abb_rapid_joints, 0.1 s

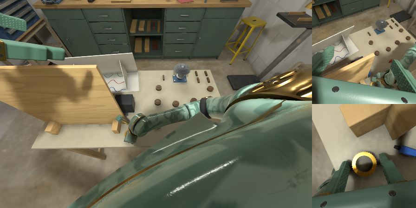R joints 26 27 -71 112 40 -84 -124, 328 -25 16, 32 29 -90, 67 -74 0, 58. L joints 94 40 -58 124 -114 80 -10, 401 21 506, 35 -71 -61, -93 -33 -15, 110. Torso joints 438. Base. Camera 92 -40 620, 43 -30 -85, -57 -82 0
T_ROB_R: MoveAbsJ [25.6,26.6,-71.3,111.8,40.4,-84.3,-123.6], vmax, fine, tool0;
T_ROB_R: g_MoveTo 57.8;
T_ROB_L: MoveAbsJ [94.1,40.0,-58.3,123.8,-113.7,79.8,-9.9], vmax, fine, tool0;
T_ROB_L: g_MoveTo 110.0;
Set_torso [437.7];
Set_base [0.0,0.0,0.0];

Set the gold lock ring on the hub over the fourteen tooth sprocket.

T_ROB_R: MoveAbsJ [25.7,26.6,-71.3,111.8,40.6,-84.4,-123.5], vmax, fine, tool0;
T_ROB_R: g_MoveTo 29.8;
Set_base [0.0,-0.1,0.0];
